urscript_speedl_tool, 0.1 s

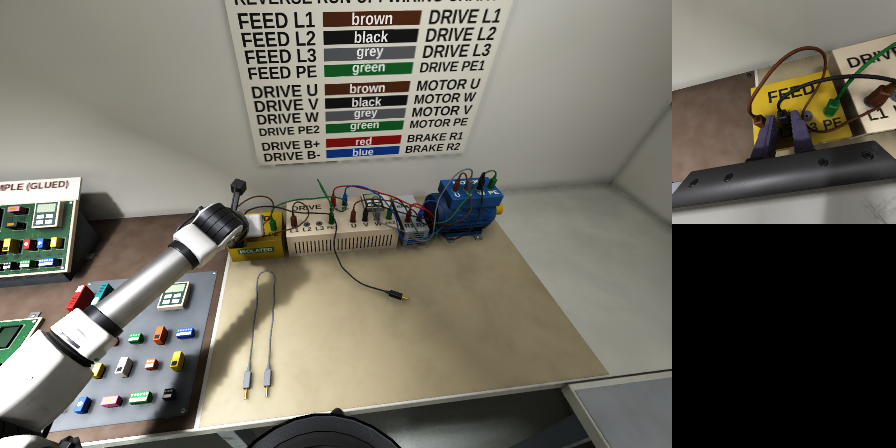R -222 515 530, -8 70 71, 99 0 11, 20. Base. Head -6 43. Camera 608, 0 69 73, 100 0 0

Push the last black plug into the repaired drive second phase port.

speedl(in_tool([0.008, -0.002, -0.146, 0.00, 0.00, 0.00]), a=5)
rq_move(208)
set_base([0.000, 0.000, 0.00])
set_head([0.00, 0.00])
